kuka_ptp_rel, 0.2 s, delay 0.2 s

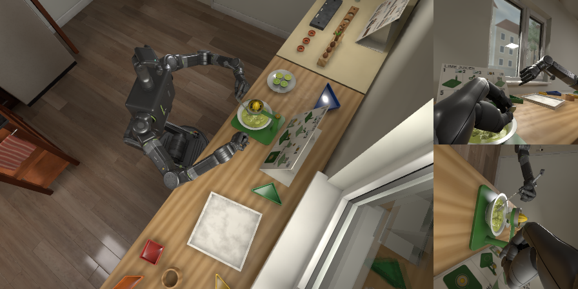R joints 77 42 -45 85 100 -70 -93, 608 -162 182, 72 24 -65, -35 93 -4, 0, tips 21 44 80, 17 48 124, 6 43 75, -10 40 67, -22 39 60. L joints 41 49 -26 101 128 -46 -20, 490 133 155, -9 -89 -45, -70 38 -61, 0, tips 15 -39 124, 24 -51 125, 6 -52 124, -10 -42 56, -22 -42 51. Torso joints 244. Base. Camera 664 -687 1387, -16 37 -92, 97 24 -8

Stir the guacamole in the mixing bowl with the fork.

L: PTP_REL {A1 1.49, A2 0.21, A3 0.58, A4 -3.52, A5 0.89, A6 -3.10, A7 -0.41}
